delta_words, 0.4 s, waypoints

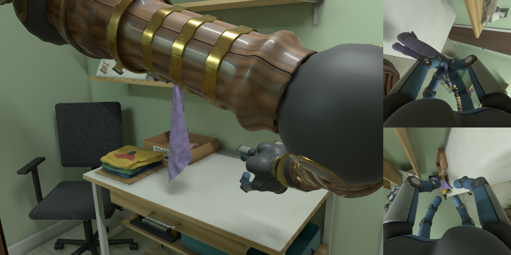R 164 368 860, -17 34 92, -65 67 -37, 49, tips 0 -34 179, 35 0 179, 0 34 179, -35 0 179. L -66 153 1212, 74 67 -7, 52 -50 70, 1, tips 0 11 175, 11 1 174, 2 -9 174, -10 0 174. Base. Camera 617, -1 28 96, 100 4 0

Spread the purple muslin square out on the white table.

R close 1t500500500i500500500m500500500r500500500 L right 0 tipaway 0 close 1t500486490i476499483m497522483r523500484 B500500500
